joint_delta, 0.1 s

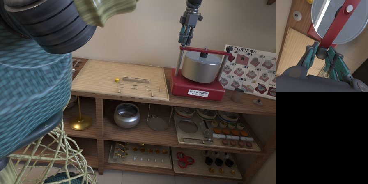R joints 122 26 41 86 125 63 82, 849 -173 316, 0 0 -100, -67 -74 0, 33. Torso joints 787. Base. Camera -118 -574 581, 69 49 -54, 63 -77 10

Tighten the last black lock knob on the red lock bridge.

R522474455502544477754491
